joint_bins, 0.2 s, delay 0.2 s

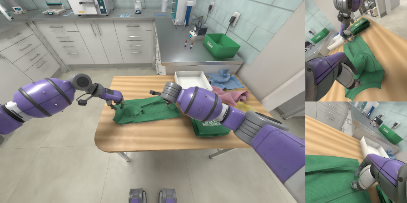R joints 73 29 -69 101 19 -93 86, 527 -101 829, -3 1 -100, 91 -42 -3, 7, tips 15 31 124, 15 62 126, 7 43 74, -10 40 66. L joints 74 55 -62 94 93 -59 -48, 485 192 848, -1 3 -100, -27 96 3, 7, tips 15 -31 124, 15 -62 125, 7 -44 74, -10 -40 66. Torso joints 442. Base. Head 0 52. Camera 157 0 1319, 62 0 -78, 0 -100 0

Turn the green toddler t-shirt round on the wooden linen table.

128 128 128 128 128 128 128 17 128 128 128 128 128 128 128 128 128 128 128 128 128 128 128 128 128 128 128 18 128 128 128 128 128 128 128 128 128 128 128 128 128 128 128 128 128 128
